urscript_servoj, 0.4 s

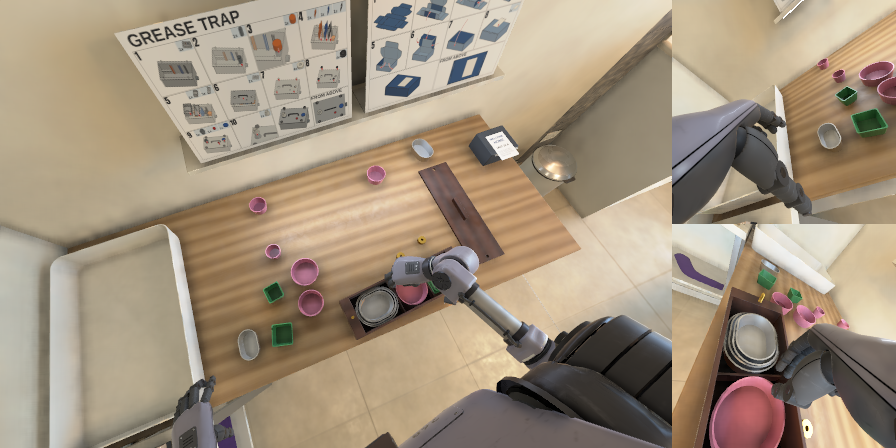R joints -33 23 117 48 -59 -54, 239 -277 882, -3 -1 -100, 58 81 -2, 17, tips 15 32 125, 22 65 126, 5 63 126, -11 41 65, -27 38 59. L joints -52 0 139 0 -43 0, 224 271 1000, 12 0 -99, -99 0 -12, 96, tips 15 12 123, 26 -105 124, 5 -106 125, -16 -106 122, -40 -102 103. Torso joints 642. Base. Head -31 68. Camera 209 -30 1731, 33 -20 -92, -52 -85 0
servoj([-0.5795, 0.4009, 2.0337, 0.8457, -1.0215, -0.9495]) # right
rq_move(209) # right
set_thumb([0.015, 0.032, 0.125]) # right
set_index([0.022, 0.065, 0.126]) # right
set_middle([0.005, 0.063, 0.126]) # right
set_ring([-0.011, 0.041, 0.065]) # right
set_little([-0.027, 0.038, 0.059]) # right
servoj([-0.9007, 0.0047, 2.4184, 0.0011, -0.7478, 0.0022]) # left
rq_move(0) # left
set_thumb([0.015, 0.012, 0.123]) # left
set_index([0.026, -0.105, 0.124]) # left
set_middle([0.005, -0.106, 0.125]) # left
set_ring([-0.016, -0.106, 0.122]) # left
set_little([-0.040, -0.102, 0.103]) # left
set_torso([0.642])
set_base([0.000, 0.000, 0.0000])
set_head([-0.5476, 1.1793])

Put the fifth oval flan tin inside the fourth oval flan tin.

servoj([-0.5563, 0.6514, 1.9694, 1.0288, -0.7973, -0.7624]) # right
rq_move(217) # right
set_index([0.022, 0.062, 0.125]) # right
set_middle([0.005, 0.062, 0.126]) # right
set_ring([-0.012, 0.041, 0.065]) # right
servoj([-0.9017, 0.0055, 2.4186, -0.0001, -0.7472, 0.0033]) # left
set_head([-0.5449, 1.1794])
